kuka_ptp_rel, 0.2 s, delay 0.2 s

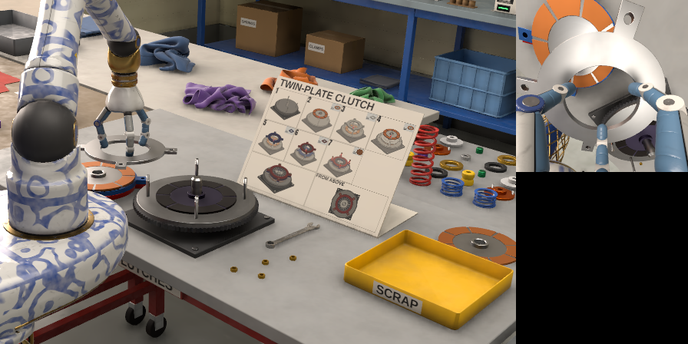R joints -45 40 -14 93 11 49 86, 475 282 132, 0 -2 -100, 50 -87 1, 87, tips 0 -51 147, 44 26 147, -45 26 147. Torso joints 594. Base. Camera -721 -1141 822, 71 60 -37, 66 -75 6

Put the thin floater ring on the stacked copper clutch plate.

PTP_REL {A1 -2.38, A2 4.90, A3 0.31, A4 -4.57, A5 0.12, A6 -0.38, A7 3.01}
GRIP(142.1)
